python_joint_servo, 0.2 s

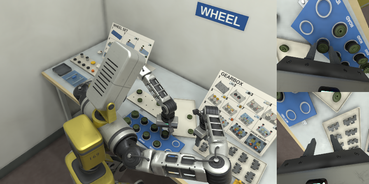R joints 124 56 -122 109 -74 82 -46, 416 -265 122, 0 0 -100, 100 5 0, 48. L joints 107 -3 -110 94 107 -69 137, 347 -85 49, 0 0 -100, -72 70 0, 39. Torso joints 320. Base. Camera -215 -588 1045, 44 59 -68, 80 -60 0
right.servo_j([2.162, 0.977, -2.125, 1.902, -1.284, 1.429, -0.802])
right.gripper.move(0.048)
left.servo_j([1.875, -0.059, -1.916, 1.645, 1.867, -1.203, 2.396])
left.gripper.move(0.039)
torso.move(0.320)
base.move(0.000, 0.000, 0.000)

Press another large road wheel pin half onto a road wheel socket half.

left.servo_j([1.863, -0.063, -1.927, 1.645, 1.855, -1.193, 2.401])
left.gripper.move(0.029)
